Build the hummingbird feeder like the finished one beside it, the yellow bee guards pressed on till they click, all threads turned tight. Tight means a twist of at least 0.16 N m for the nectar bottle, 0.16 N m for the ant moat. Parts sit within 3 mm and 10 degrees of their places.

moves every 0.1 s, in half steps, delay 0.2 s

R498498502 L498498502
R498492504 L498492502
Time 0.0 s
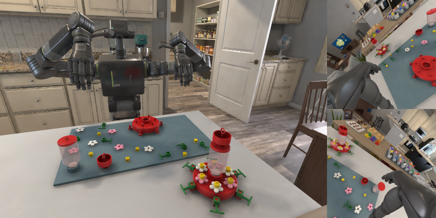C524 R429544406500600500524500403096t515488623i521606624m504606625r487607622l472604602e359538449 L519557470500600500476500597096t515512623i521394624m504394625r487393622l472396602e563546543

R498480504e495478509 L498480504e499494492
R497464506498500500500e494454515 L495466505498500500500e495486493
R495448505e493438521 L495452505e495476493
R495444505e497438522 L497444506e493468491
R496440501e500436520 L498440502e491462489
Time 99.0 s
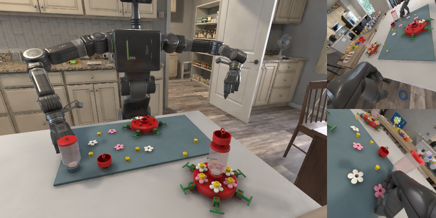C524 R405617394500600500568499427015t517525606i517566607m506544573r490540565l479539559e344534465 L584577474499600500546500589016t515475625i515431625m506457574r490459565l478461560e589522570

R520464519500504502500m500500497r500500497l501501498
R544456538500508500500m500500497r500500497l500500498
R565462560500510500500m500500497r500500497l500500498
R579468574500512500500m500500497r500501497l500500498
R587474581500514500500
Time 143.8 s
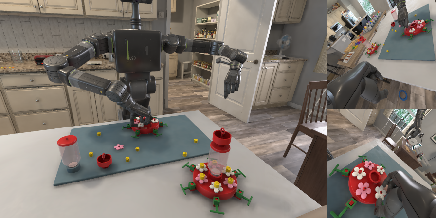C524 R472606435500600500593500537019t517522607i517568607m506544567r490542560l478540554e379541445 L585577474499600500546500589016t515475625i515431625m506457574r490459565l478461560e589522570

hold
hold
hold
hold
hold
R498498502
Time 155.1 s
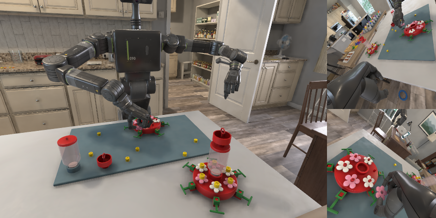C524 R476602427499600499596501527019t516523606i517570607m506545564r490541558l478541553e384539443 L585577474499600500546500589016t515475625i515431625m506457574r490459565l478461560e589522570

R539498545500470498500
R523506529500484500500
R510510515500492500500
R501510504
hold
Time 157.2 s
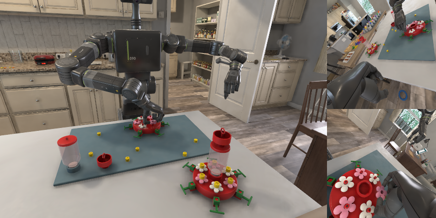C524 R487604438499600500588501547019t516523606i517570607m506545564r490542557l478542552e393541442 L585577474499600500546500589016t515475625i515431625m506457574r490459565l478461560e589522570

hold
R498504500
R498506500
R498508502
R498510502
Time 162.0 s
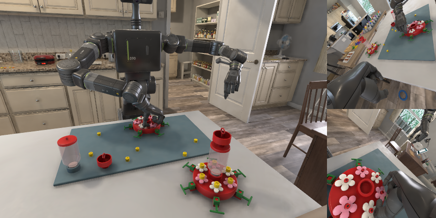C524 R487607438499600500588501547026t516518606i517575607m506544565r490542558l478541553e394543442 L585577474499600500546500589016t515475625i515431625m506457574r490459565l478461560e589522570

R498478500
R498458502t501499500
R498450500t501501500m500500503r500500502l500500502
R498458502m500499506
R498474500m500500506l501498503
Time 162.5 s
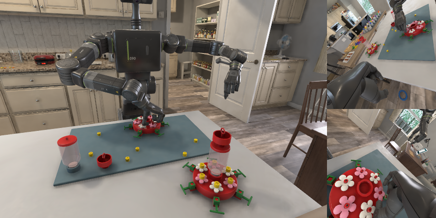C524 R487602438499600500588501547028t516516607i516575607m506544565r490542558l478541553e393541442 L585577474499600500546500589016t515475625i515431625m506457574r490459565l478461560e589522570

Rt500501500m500500505r500500502l501498503
Rl501499503
Rm500500502r500500502
Rr500500502l500500502
Rt500500501i500501503m500500502
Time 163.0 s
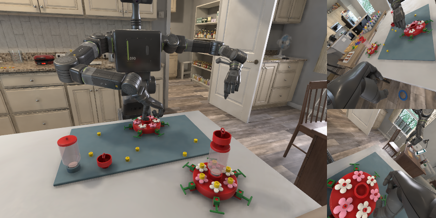C524 R487598438499600500588501547026t516518607i516575607m506543574r490542562l479539558e392539441 L585577474499600500546500589016t515475625i515431625m506457574r490459565l478461560e589522570

Rt501495508i500508511m499501512
Rt501486515i502519516m498514534r500499501
R498498502t500476515i506525513m499544547
Rt499477508i505518506m501557536r500499502l500500501
Rt499485501i505506501m502547515
Rt498493499i503503499m502524501
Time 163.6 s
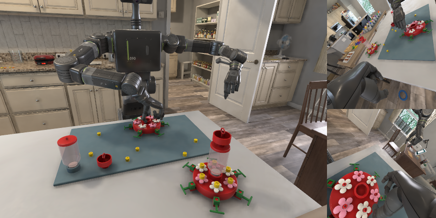C524 R487598438499600500588501547072t517499624i520601625m504570619r490541564l479539559e392539441 L585577474499600500546500589016t515475625i515431625m506457574r490459565l478461560e589522570

hold
hold
Rm500501500
R498494500t500505501i500496500m500494500
R498486500t500511501i500490500m500488500
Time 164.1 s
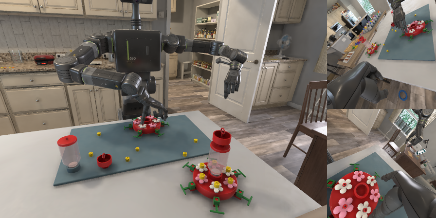C524 R487598438499600500588501547096t515488623i523603625m507606625r490541566l478539560e392539441 L585577474499600500546500589016t515475625i515431625m506457574r490459565l478461560e589522570

R495478491t500515501i500491500m500488500
R488478480500504500500t500513500i501494498m500488500
R482484464500508500500t500512500i501493499m500488500
R478492451500510498500t500513500i500489500m500488500
R475498439498510498500t500513500i500487500m500488500e490492499
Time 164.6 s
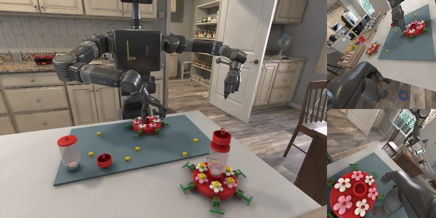C524 R485595435499600500590501544068t515506624i524590625m507588625r490541566l478539560e391538441 L585577474499600500546500589016t515475625i515431625m506457574r490459565l478461560e589522570

R472502434498512500500t500511500i500488500m500488500
R470506430500512500500t500509500i500488500m500488500
R470508430500512500500t500508500i500490500m500495500
R472512432500512500500t500502500i500495500m500495500
R472512432498514500500t500503500i500497500
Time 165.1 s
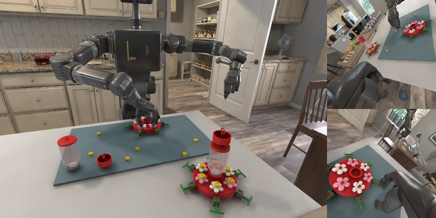C524 R479596418500600500593500536033t515523624i524570626m507570625r490541566l478539560e389537441 L585577474499600500546500589016t515475625i515431625m506457574r490459565l478461560e589522570

R474514436500514500500t500502499
R473514440500512500500t500507499i499496499m500497499r500500497l501501498
R478518449500508500500t500501500i500499500m500499500r500500501l501500500
R483518460498506500500t500503499i500498499m500498499r500499500l500500499
R489520474498504500500t500498500i500502500m500501500r500500502l500500501
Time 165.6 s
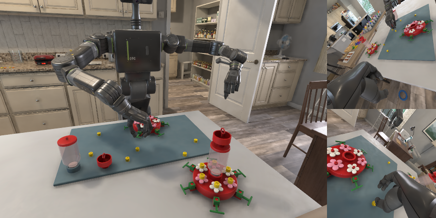C524 R473600403500600500597500526023t515528624i523566625m507566625r490541564l479539559e391539441 L585577474499600500546500589016t515475625i515431625m506457574r490459565l478461560e589522570

R492520487
R497516496t500498501
R498510500
hold
hold
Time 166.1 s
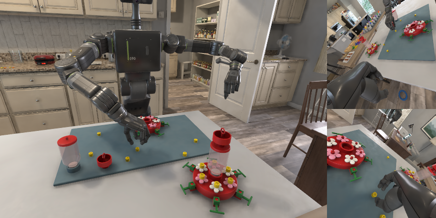C524 R472604399500600500597500524026t515526624i523568625m507567625r490541566l479539559e394542442 L585577474499600500546500589016t515475625i515431625m506457574r490459565l478461560e589522570

hold
R498510504
R498522504e504504502
R500532504
R500530502500502500500
R498524502
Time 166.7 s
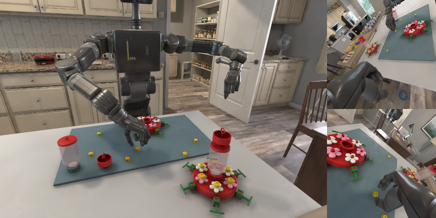C524 R472607400500600500597500524026t515526624i523568625m507567625r490541566l479539560e394543442 L585577474499600500546500589016t515475625i515431625m506457574r490459565l478461560e589522570

R496514500
hold
hold
hold
Rt500505500i500497500m500496500
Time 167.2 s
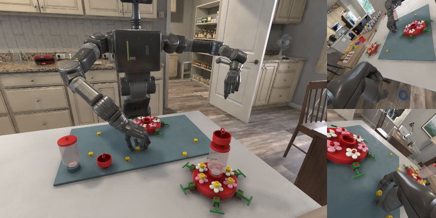C524 R472612400500600500597500524026t515526624i523568625m507567625r490541566l479539560e395544443 L585577474499600500546500589016t515475625i515431625m506457574r490459565l478461560e589522570

hold
Rt500506500i500496500m500496500
Rt500505500i500496501m500496501
Rt500505500m500496501
Rt500506500i500495500m500495500
Rt500506500i500493500m500494500
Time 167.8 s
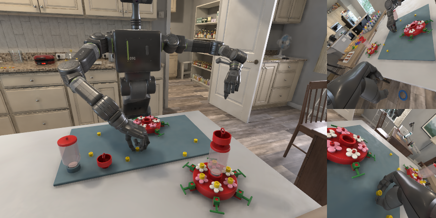C524 R472612400500600500597500524016t515532625i523563626m507562626r490541566l479539560e395544443 L585577474499600500546500589016t515475625i515431625m506457574r490459565l478461560e589522570

R498500502t500501500i500493500m500494500
Rt500505498i500498499m500498499
Rt501510497i499497498m499498498r500500497l500500498
R498492502i499498498l501500497
R497476506t501511497i499496498m500496498r500500497
